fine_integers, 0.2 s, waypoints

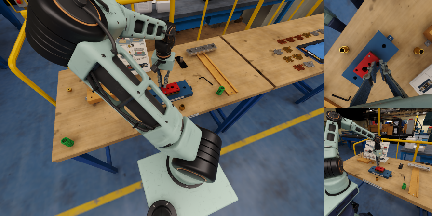R 448 -61 89, 1 1 -100, 54 84 1, 12. Base. Camera -15 112 624, 50 -18 -85, -34 -94 0
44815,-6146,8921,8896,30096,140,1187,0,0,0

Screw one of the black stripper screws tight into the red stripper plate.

44782,-6265,8848,12782,28751,5,676,1,-1,0
